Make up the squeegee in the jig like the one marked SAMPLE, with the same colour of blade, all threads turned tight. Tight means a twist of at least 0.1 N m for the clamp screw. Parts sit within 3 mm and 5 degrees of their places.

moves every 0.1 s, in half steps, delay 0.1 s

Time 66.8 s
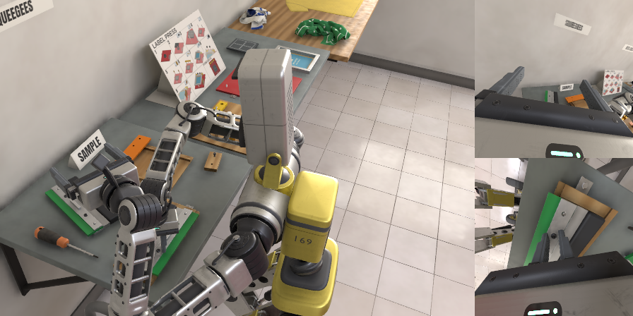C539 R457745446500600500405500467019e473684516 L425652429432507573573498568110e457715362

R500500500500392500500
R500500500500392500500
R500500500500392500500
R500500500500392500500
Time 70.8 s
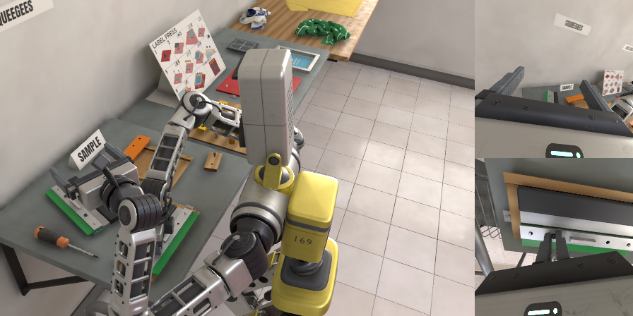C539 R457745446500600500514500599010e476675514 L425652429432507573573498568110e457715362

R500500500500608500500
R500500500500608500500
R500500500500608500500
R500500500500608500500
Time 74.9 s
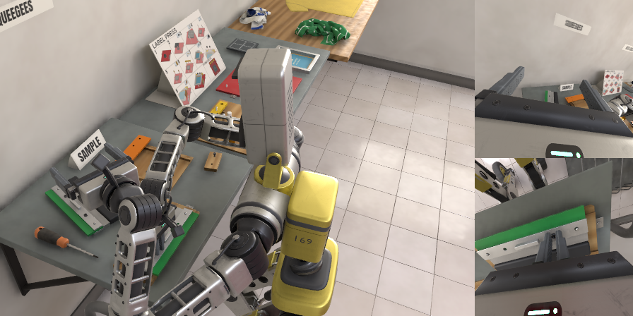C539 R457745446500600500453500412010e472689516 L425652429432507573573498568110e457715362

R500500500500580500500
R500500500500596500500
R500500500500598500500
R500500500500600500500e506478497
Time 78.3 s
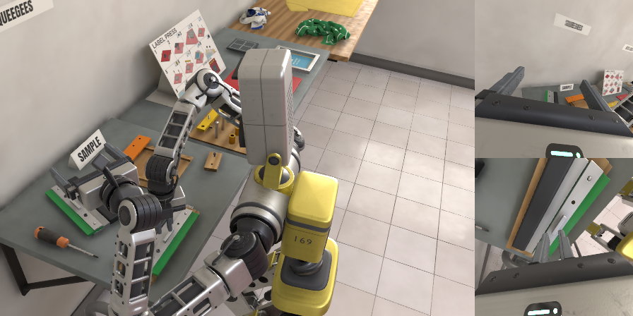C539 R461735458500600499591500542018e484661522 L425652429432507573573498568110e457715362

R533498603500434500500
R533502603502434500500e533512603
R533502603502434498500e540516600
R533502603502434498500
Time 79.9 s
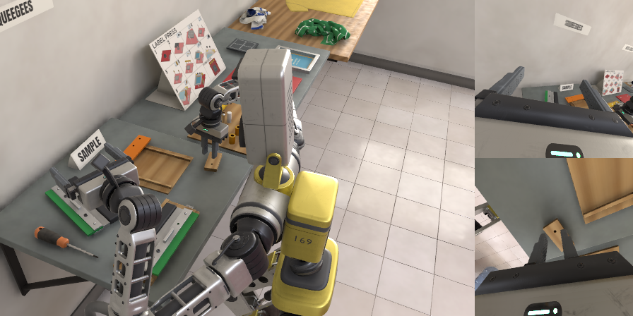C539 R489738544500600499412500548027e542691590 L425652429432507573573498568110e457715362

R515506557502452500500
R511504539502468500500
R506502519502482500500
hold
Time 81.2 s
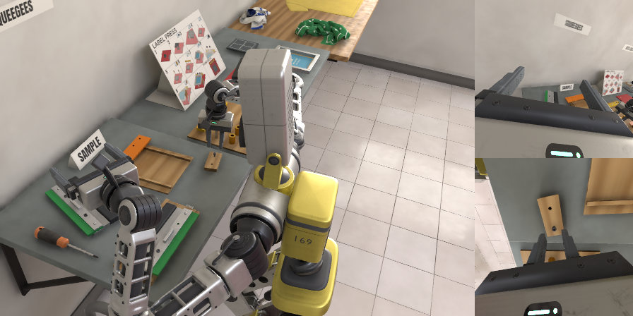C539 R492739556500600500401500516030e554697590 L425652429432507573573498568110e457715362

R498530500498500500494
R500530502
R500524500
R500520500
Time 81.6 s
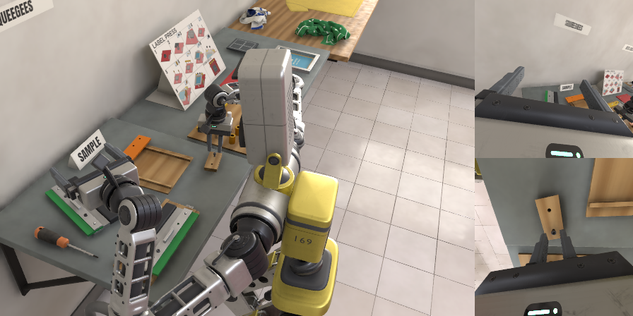C539 R492744556500600499401500515024e555699590 L425652429432507573573498568110e457715362

R500518500
hold
R500502500
hold
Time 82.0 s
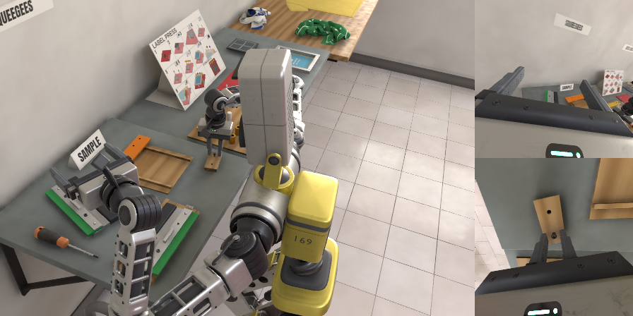C539 R492748556500600499401500516024e555699590 L425652429432507573573498568110e457715362

R500500500500500500476
hold
hold
hold
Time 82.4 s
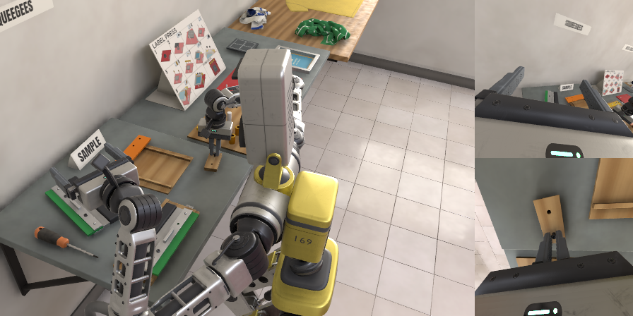C539 R492748556500600499401500516010e555699590 L425652429432507573573498568110e457715362

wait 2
R500484500
R498468496500496500500
R494464483500480500500
R490466467500460500500
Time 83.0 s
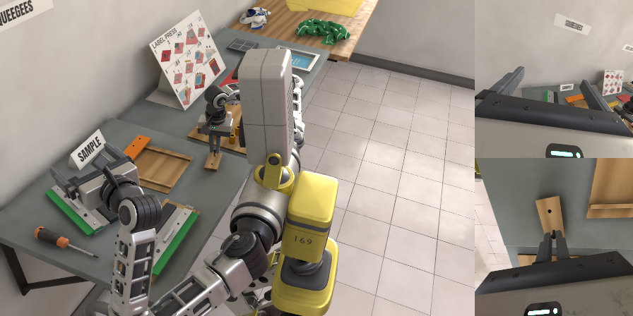C539 R492743555500600499401500512010e555699590 L425652429432507573573498568110e457715362

R486468451502444500500
R483470440500434500500e441462497
R482478432500430500500
R481488428500430500500
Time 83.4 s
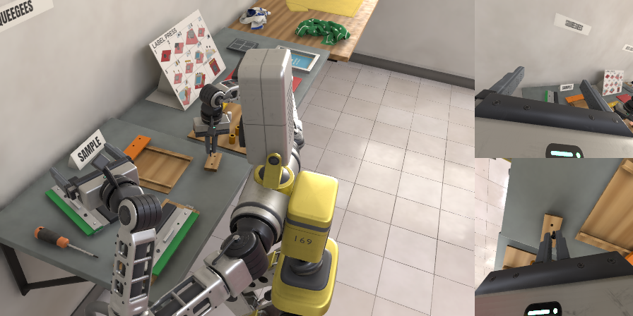C539 R488736543500600500405500468010e544693590 L425652429432507573573498568110e457715362

R479492426498428498500
R479494426498428500500
R479494424498430500500e422472471
R479494424498430500500e421472465
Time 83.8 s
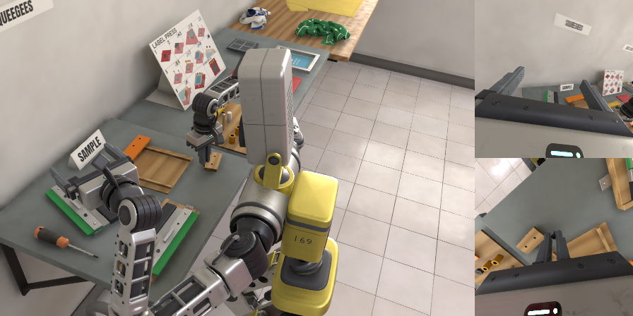C539 R484735527500600500437500423010e527686587 L425652429432507573573498568110e457715362

R479496426500430500500e421480461
R479500426500430500500e422486457
R479500428498428500500e430492456
R479500430498428502500e436496455
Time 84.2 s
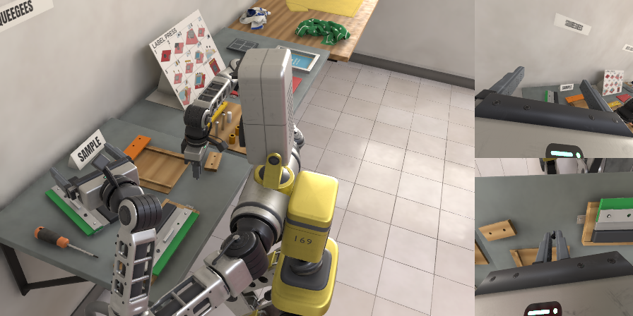C539 R479734510501600500487500401010e509681578 L425652429432507573573498568110e457715362

R482502432498430502500e437500449
R480504432500430500500e439502445
R480504432500428500500e442504440
R479504430500428500500
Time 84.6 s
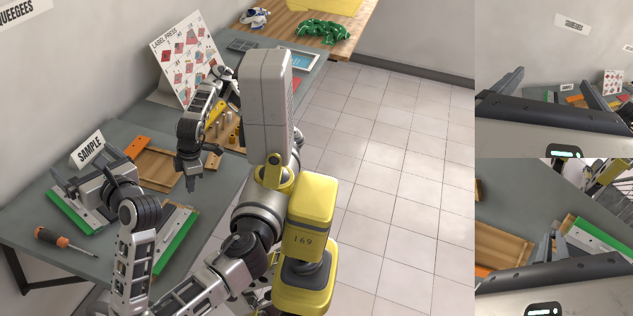C539 R474735495501600500541500409010e494681566 L425652429432507573573498568110e457715362

R479504430498430500500
R482506432498430502500
R482506438498436502500
R485504445500446500500
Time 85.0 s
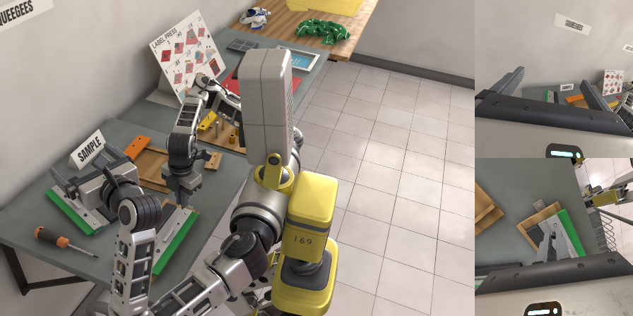C539 R470736479500600500582500443010e483683552 L425652429432507573573498568110e457715362

R489502459500458500500
R493502473500472502500e489500475
R494500487498486500500e497494488
Re500498496
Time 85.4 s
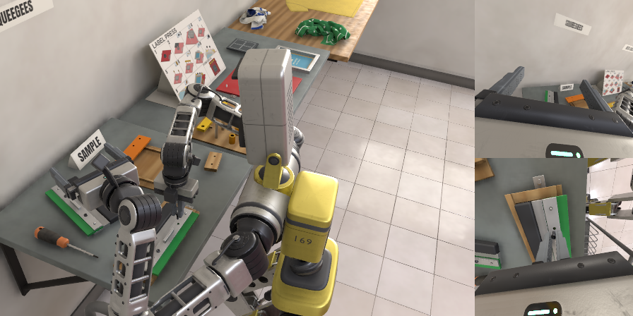C539 R468736471500600500595500468010e478685543 L425652429432507573573498568110e457715362

hold
hold
hold
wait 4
R502508502
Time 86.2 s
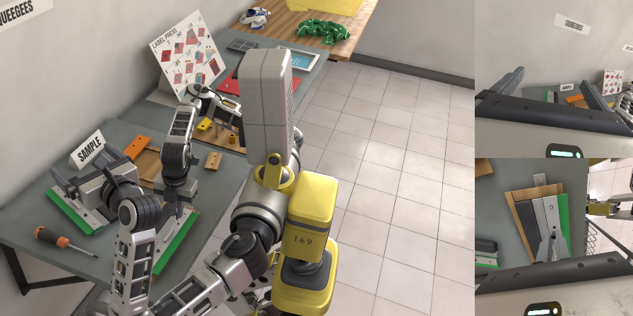C539 R468736471501600499595499469010e478684543 L425652429432507573573498568110e457715362

R504516502500500502500
R504520502
R502518500
R500514500
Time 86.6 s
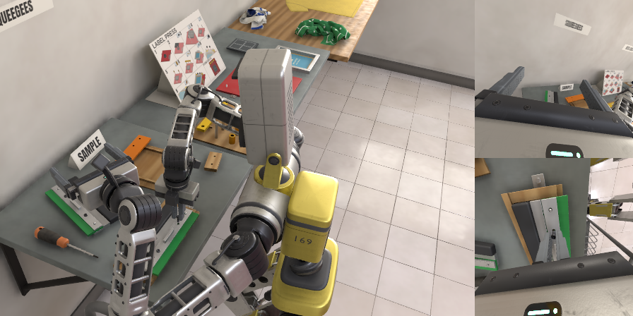C539 R468739471500600500595500469010e478686543 L425652429432507573573498568110e457715362

R500512500
R500512500
R500514500
R500514500
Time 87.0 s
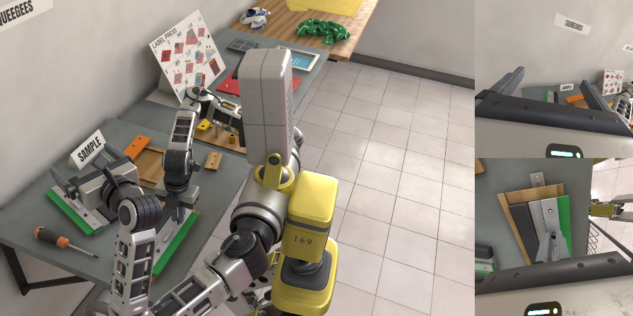C539 R468742471500600500595500469010e477687543 L425652429432507573573498568110e457715362

R500512500
R500508500
hold
hold
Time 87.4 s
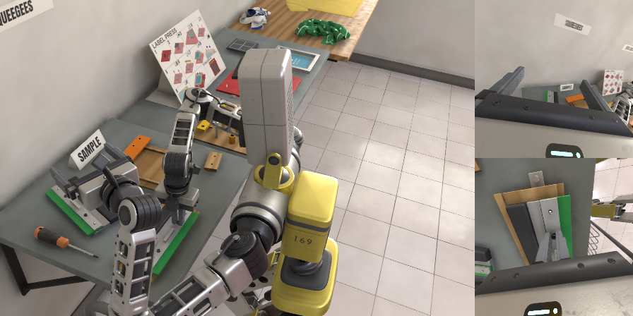C539 R468744471500600500595500469010e477689543 L425652429432507573573498568110e457715362

R500502500500546500500
R500502500500594500500
R500502500500608500500e503478496
R500502500500608498500
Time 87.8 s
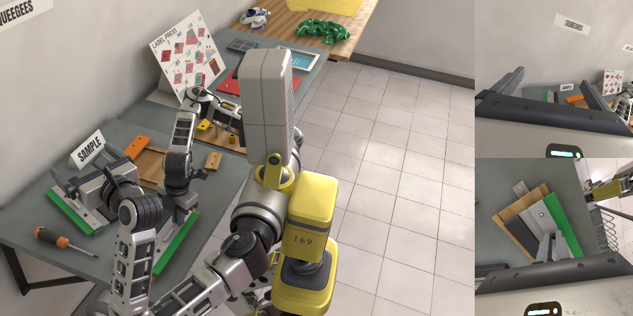C539 R468744471500600500572500430010e477687543 L425652429432507573573498568110e457715362

R498502500500610498500
R498502500500610500500
R498502500500608500500e505478495
R498500500500608500500
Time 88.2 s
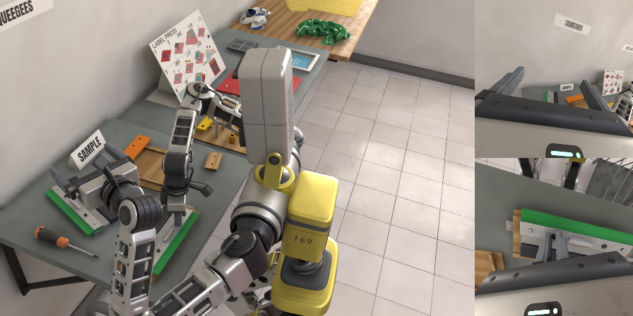C539 R468744471500600500496500400010e478683542 L425652429432507573573498568110e457715362

R498500502500610500500
R498500502500610500500
R498500502502608500500e507474493
R498500502502608500500
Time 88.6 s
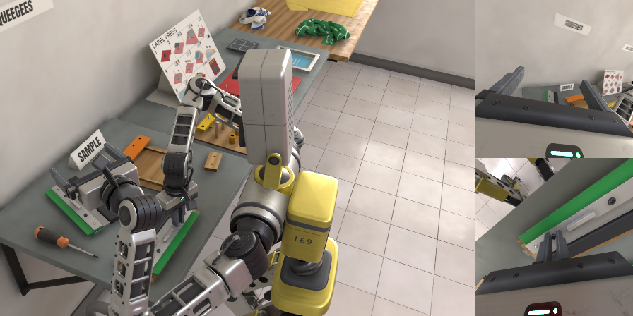C539 R468744471500600499423500436010e479679542 L425652429432507573573498568110e457715362

R498500502502610500500
R500500502502610500500e511468491
R500500504500608500500
R500500504500608500500
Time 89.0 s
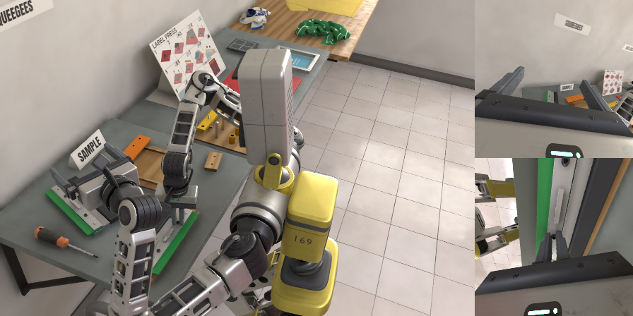C539 R468744471500600499401500514010e481672540 L425652429432507573573498568110e457715362

R500500504502610500500
R500500504502610500500e514464482
R502500502502608500500
R502500502502608498500
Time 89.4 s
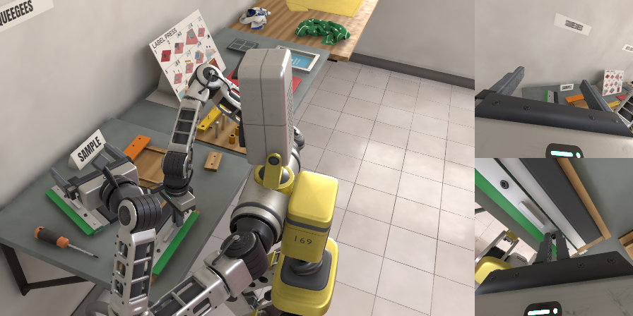C539 R468745471499600499445500583010e484666538 L425652429432507573573498568110e457715362

R502500502500608498500
R502500502500608500500
R502500502502608500500e523462473
R502500502502610498500
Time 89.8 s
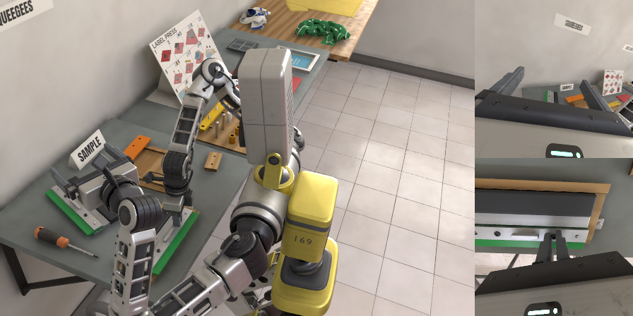C539 R468745471499600499524501597010e487659534 L425652429432507573573498568110e457715362

R502500500500610498500
R502500500500608500500
R502500500500608500500
R502500500500600500510
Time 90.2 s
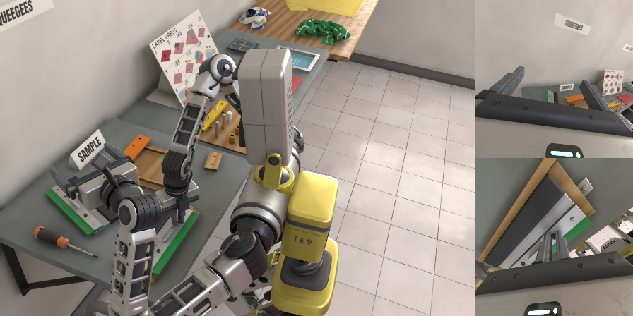C539 R468745471500600500589500546010e493651527 L425652429432507573573498568110e457715362

R500502500500562500508
R500504500
R498502500500502500500
R500500500
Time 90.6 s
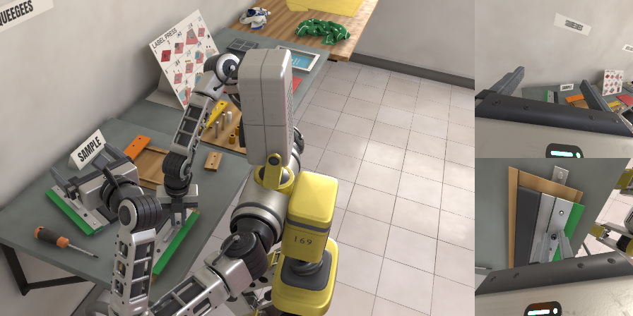C539 R468745471500600500600500510018e496647522 L425652429432507573573498568110e457715362

hold
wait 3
R500500500500454500500
R500500500500408500500
R498502500500394500500
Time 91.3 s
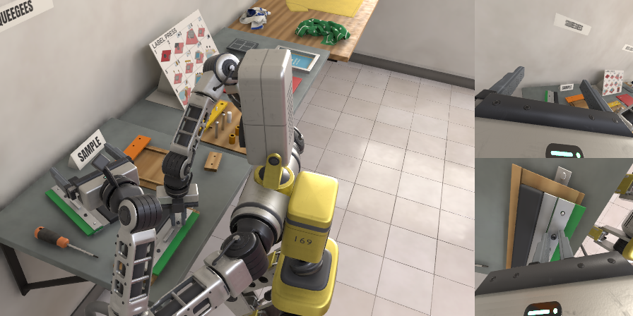C539 R468745471500600500597500524018e495648524 L425652429432507573573498568110e457715362

R500500500500392500500
R500500500500392500500
R500500500500392500500
R500500500500392500500
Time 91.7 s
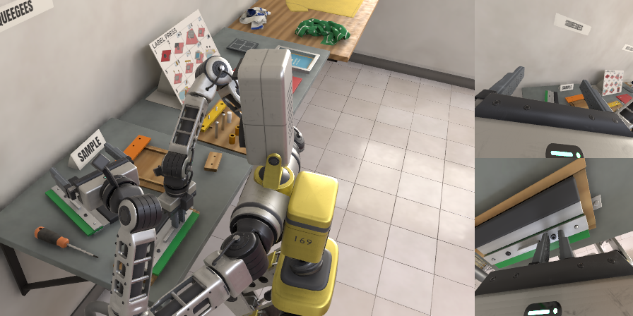C539 R468745471500600499548500588018e489656532 L425652429432507573573498568110e457715362

R500500500500392502500e484528516
R500502500500392502500
R500500500500392500500
R500500500500392500500
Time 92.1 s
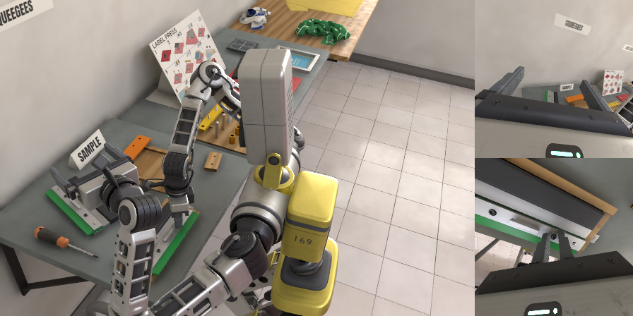C539 R468745471500600500467500594018e485663536 L425652429432507573573498568110e457715362

R500500500500392500500
R500500500500392500500e491522507
R498500500500392500500
R500500500500392500500
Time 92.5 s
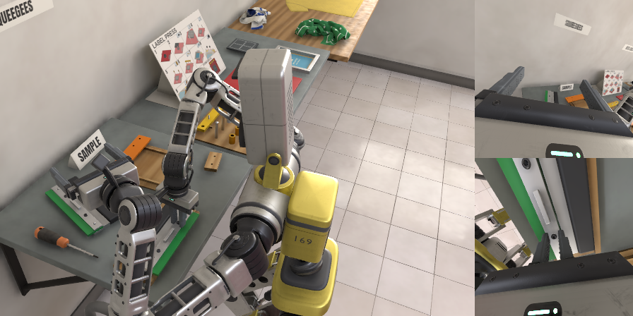C539 R468745471500600500408500539018e482670539 L425652429432507573573498568110e457715362

R500500500500392500500
R500500500500392502500
R500502500500392500500
R502502500500392500500e494520503
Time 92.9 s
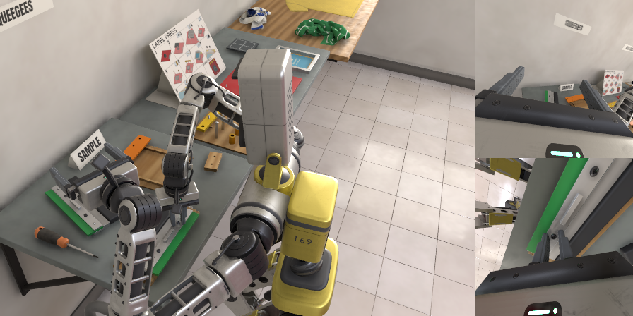C539 R468745471500600500409500458018e480676541 L425652429432507573573498568110e457715362

R500500500500392500500
R500500500500392500500
R500500500500392500500
R500500500500392500500
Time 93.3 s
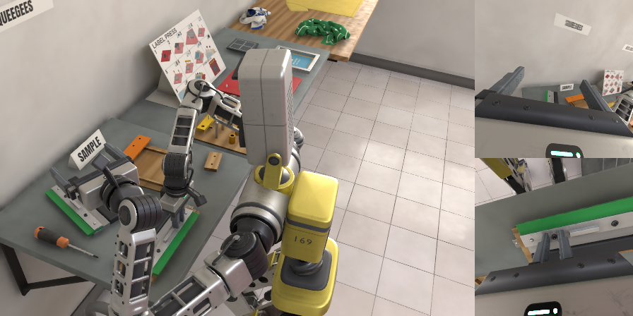C539 R468745471500600500470500405018e479682542 L425652429432507573573498568110e457715362

R500500500502392500500e496512500
R500500500500392500500
R500500500500392500500
R500500500500392500500
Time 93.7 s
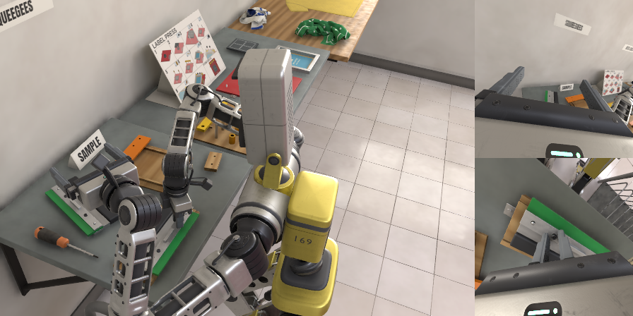C539 R468745471500600500550500414018e478686543 L425652429432507573573498568110e457715362

R500500500500398500500
R500500500500438502500
R500500500500480502500
hold
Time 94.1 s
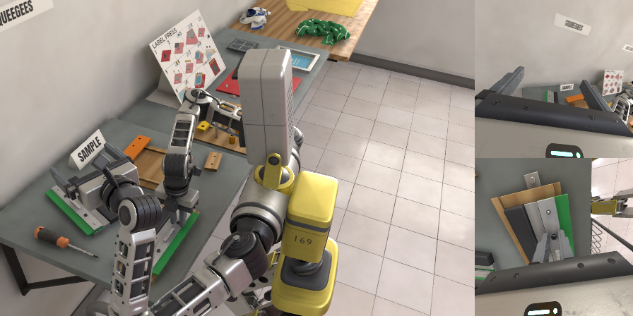C539 R468745471500600500594500465018e477689543 L425652429432507573573498568110e457715362

R500500500500500500482
hold
hold
hold
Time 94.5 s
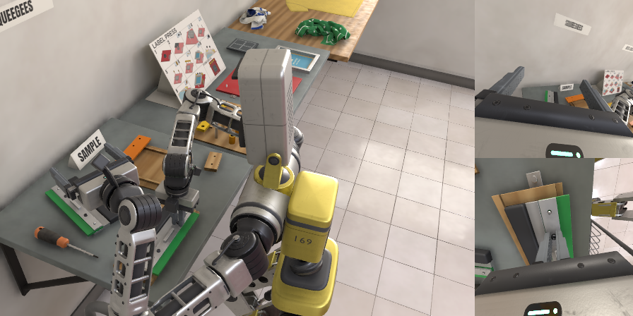C539 R468745471500600500594500466010e477689543 L425652429432507573573498568110e457715362

R500500500500508500500
R500500500500546500500e502488498
R500500500500588500500
R500500500500606498500
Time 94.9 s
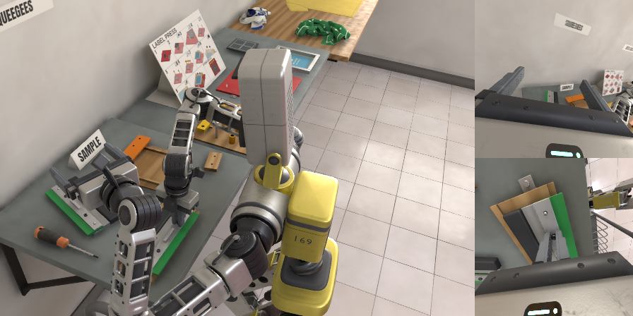C539 R468745471499600500583500444010e477688543 L425652429432507573573498568110e457715362

R500500500500608498500e504480498
R500500500500608500500
R500500500500608500500
R500500500500608500500
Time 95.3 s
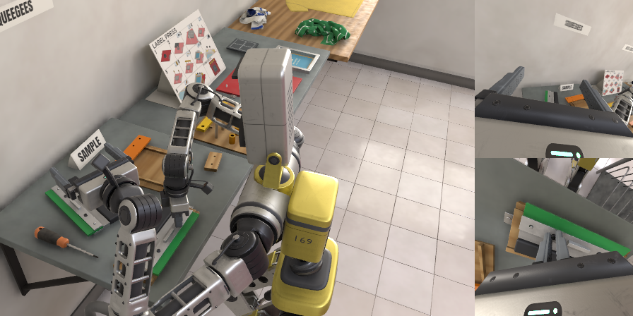C539 R468745471500600500514500401010e478684542 L425652429432507573573498568110e457715362

R498500500500608500500e508474497
R498500500500608500500
R500500500500608500500
R500500502500608500500
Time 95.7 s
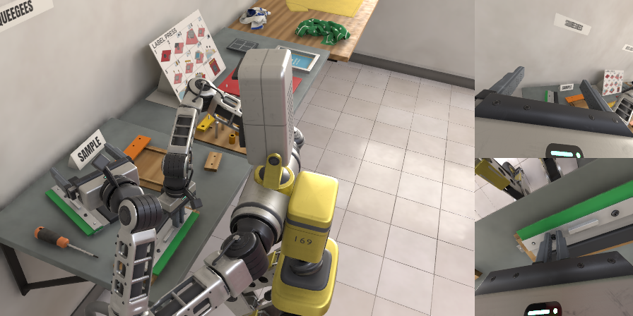C539 R468745471500600500436500423010e479679542 L425652429432507573573498568110e457715362

R500500502500608500500
R500500502500608500500
R500500502502608500500e509470491
R500500502502608500500
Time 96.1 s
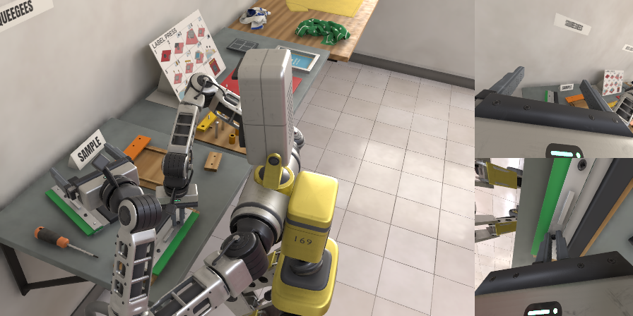C539 R468745471500600499400500495010e481675541 L425652429432507573573498568110e457715362

R500500502500608500500
R500500502500608500500
R502500502502608500500e514466484
R502500502502608500500
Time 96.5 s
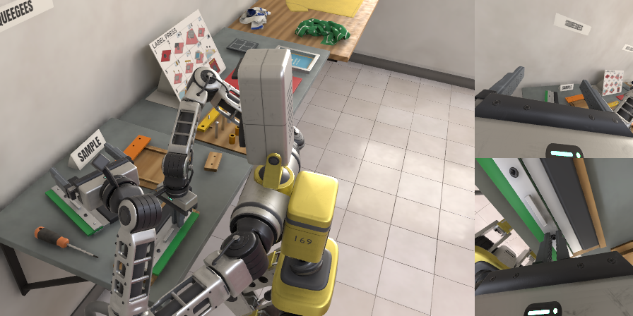C539 R468745471500600499429500570010e483669539 L425652429432507573573498568110e457715362

R502500502500608500500
R502500502500608498500
R502500500500608498500e517464478
R502500500500608500500
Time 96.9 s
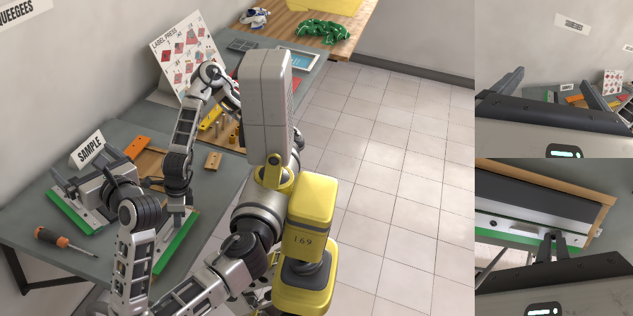C539 R468745471500600499504501600010e486662535 L425652429432507573573498568110e457715362

R502500500502608500500
R502500500500608498500
R502500500500608500500
R502500500500608500500
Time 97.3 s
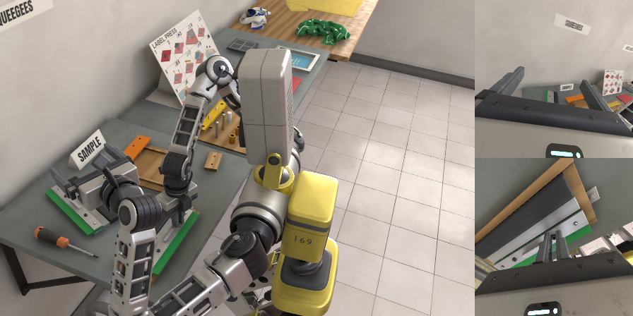C539 R468745471500600500577500564010e490654530 L425652429432507573573498568110e457715362

R500500500500602500510
R500500500500562500508
R500500500500520500500
hold
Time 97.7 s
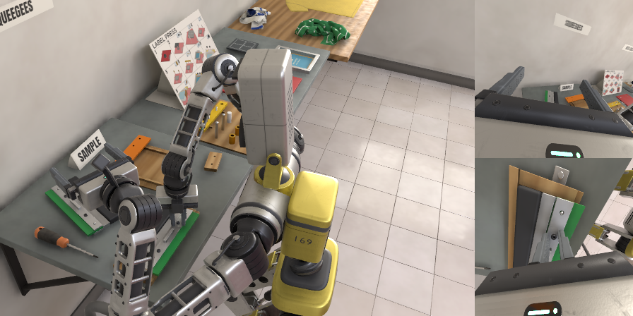C539 R468745471500600500599500510018e495648523 L425652429432507573573498568110e457715362

hold
hold
R500500500500454500500
R500500500500408500500
R500500500500392500500
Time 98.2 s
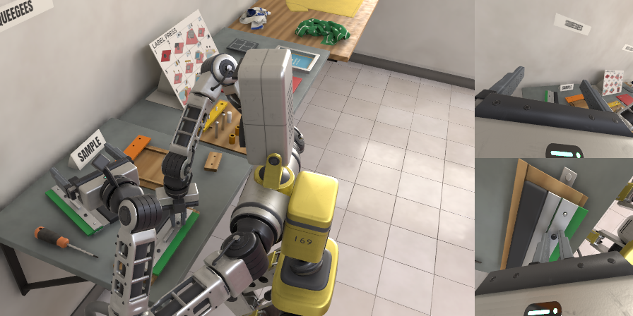C539 R468745471500600500594500534018e494649525 L425652429432507573573498568110e457715362

R500500500500392500500
R500500500500392500500
R500500500500392500500
R500500500500392500500
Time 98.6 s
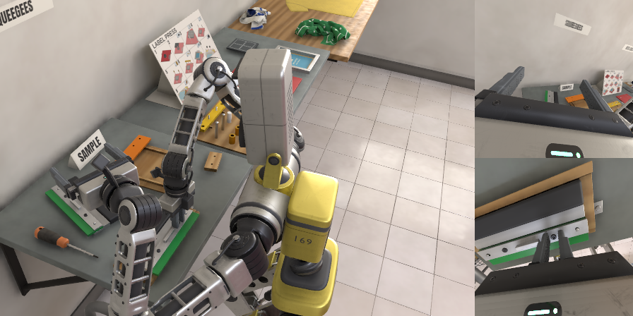C539 R468745471500600500538500592018e489657532 L425652429432507573573498568110e457715362

R500500500500392500500e484528518
R500500500500392500500
R500500500500392500500
R500500500500392500500
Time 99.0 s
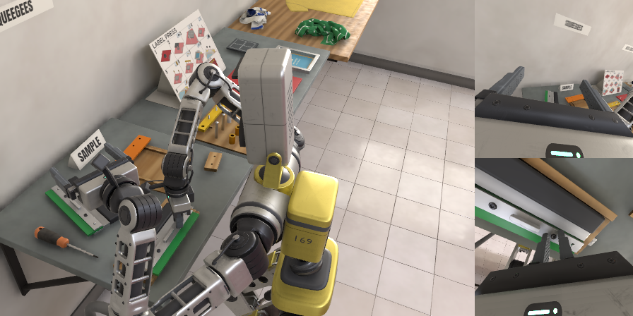C539 R468745471500600500457500590018e485664536 L425652429432507573573498568110e457715362

R500500500500392500500
R500502500500392500500e491526509
R500502500500392500500
R500500500500392500500
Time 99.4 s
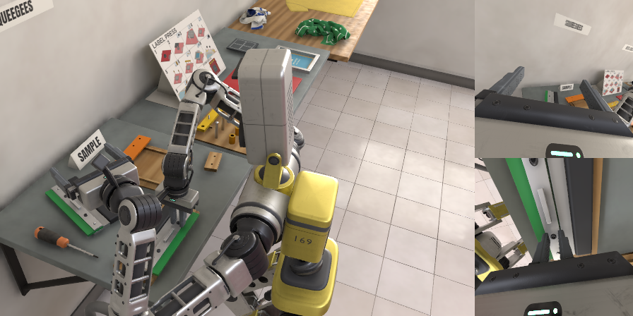C539 R468745471500600500404500529018e482671539 L425652429432507573573498568110e457715362

R500500500500392500500
R500500500500392500500
R500500500500392500500e495518505
R500500500500392500500
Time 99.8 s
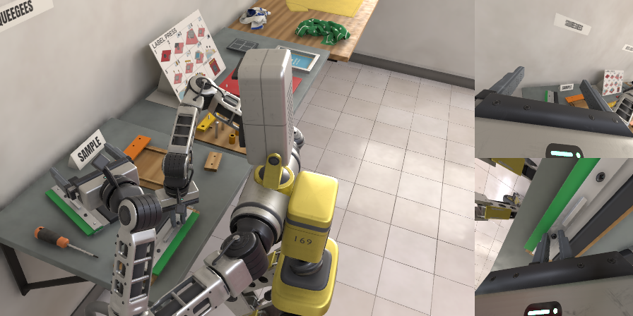C539 R468745471500600500414500449018e480677541 L425652429432507573573498568110e457715362

R500500500500392500500
R500500500500392500500
R500500500500392500500
R500500500502392500500e496514500
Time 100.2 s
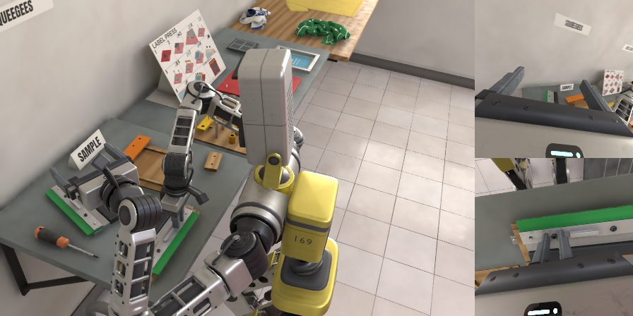C539 R468745471500600500480500402018e479682542 L425652429432507573573498568110e457715362

R500500498500392500500
R500500500500392500500
R500502500500392500500
R500500500500392500500
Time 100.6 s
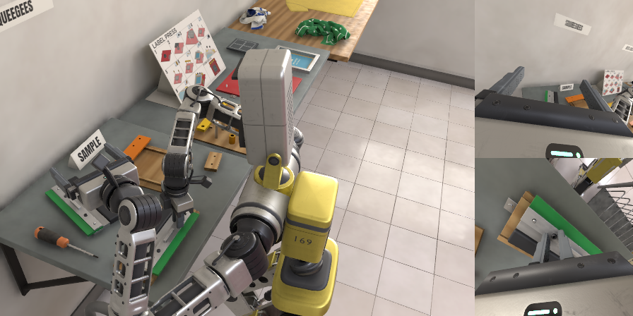C539 R468745471500600500559500419018e478686543 L425652429432507573573498568110e457715362

R500500500500398500500e498508500
R500500500500438500500
R500500500500480500500
hold
